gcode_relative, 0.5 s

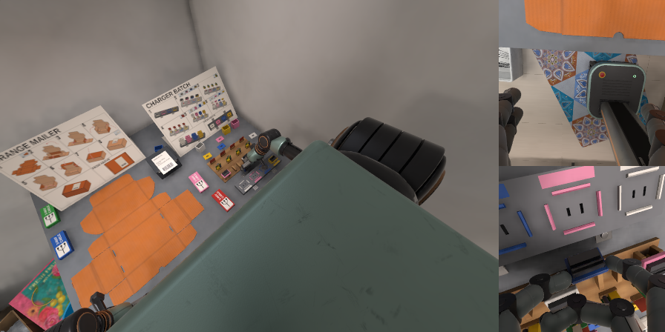R 435 -358 42, 30 24 -92, 13 95 29, 8, tips 0 -19 136, 12 33 148, -12 -22 98. L 250 269 141, 0 0 -100, 0 -100 0, 126, tips 0 75 145, 12 -74 147, -12 -74 147. Base. Camera 99 -47 816, 36 -35 -86, -69 -72 0

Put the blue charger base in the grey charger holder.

T1 G91 G1 X0.5 Y1.3 Z0.7 A0.2 B2.3 C0.3 S0.0
